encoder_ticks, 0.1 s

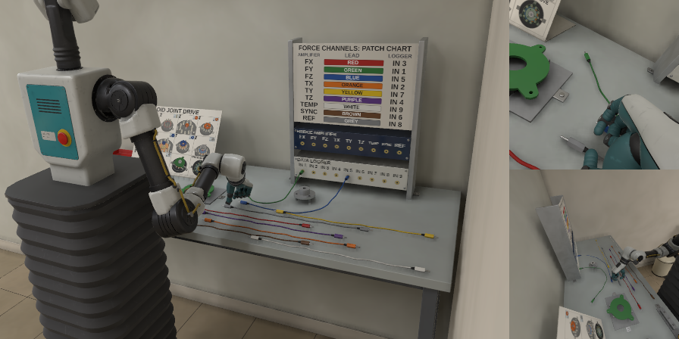R joints -12 20 118 29 -66 12, 389 -250 26, -1 26 -96, 100 4 0, 10, tips 18 29 106, 18 65 108, 7 43 75, -10 40 66, -22 39 60. Torso joints 439. Base. Camera -927 -984 736, 84 41 -36, 42 -91 -5
1917,2281,3386,2377,1301,2182,10,18,29,106,18,65,108,7,43,75,-10,40,66,-22,39,60,439,0,0,2048

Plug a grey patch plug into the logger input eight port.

1918,2257,3375,2348,1303,2184,11,18,29,106,18,65,108,7,43,75,-10,40,66,-21,39,60,439,0,0,2048
